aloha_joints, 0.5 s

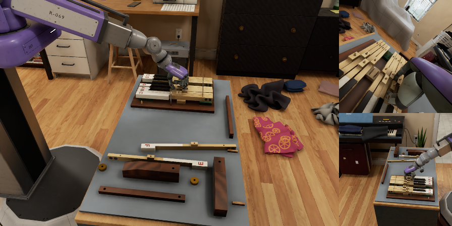R joints -21 64 72 -24 -29 38, 630 198 72, 3 2 -100, 100 1 3, 18, tips 15 21 121, 15 74 123, 7 35 83, -9 30 74, -18 32 65. Torso joints 688. Base. Camera 699 -758 663, -9 79 -61, 99 12 0
[-0.366, 1.115, 0.072, -0.427, -0.508, 0.667, 0.20, 0.015, 0.021, 0.121, 0.015, 0.074, 0.123, 0.007, 0.035, 0.083, -0.009, 0.030, 0.074, -0.018, 0.032, 0.065, 0.688, 0.000, 0.000, 0.000]

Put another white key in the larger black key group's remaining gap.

[-0.356, 1.162, 0.062, -0.385, -0.547, 0.613, 0.16, 0.015, 0.024, 0.122, 0.015, 0.072, 0.123, 0.007, 0.036, 0.087, -0.009, 0.031, 0.078, -0.018, 0.032, 0.071, 0.688, 0.000, 0.000, 0.000]
